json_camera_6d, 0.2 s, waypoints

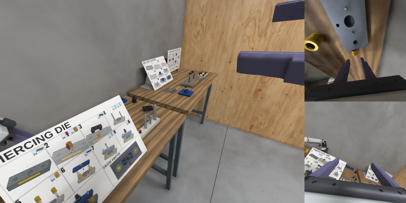R 156 -90 174, -67 -28 68, 65 -67 36, 128. L -532 183 610, 31 52 79, -76 -36 54, 42. Base. Head 5 28. Camera 1398, 0 -88 -47
{"right": {"position": [0.156, -0.090, 0.174], "rotation": [-0.354, -0.688, -0.634, 0.650, -0.668, 0.362], "gripper": 0.128}, "left": {"position": [-0.532, 0.183, 0.610], "rotation": [-0.569, 0.771, -0.286, -0.761, -0.362, 0.537], "gripper": 0.042}, "base": [0.000, 0.000, 0.000], "head": [0.092, 0.490]}

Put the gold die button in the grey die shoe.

{"right": {"position": [0.155, -0.090, 0.175], "rotation": [-0.354, -0.688, -0.633, 0.650, -0.668, 0.363], "gripper": 0.128}, "left": {"position": [-0.532, 0.205, 0.621], "rotation": [-0.571, 0.769, -0.286, -0.762, -0.367, 0.533], "gripper": 0.042}, "base": [0.000, 0.000, 0.000], "head": [0.092, 0.490]}
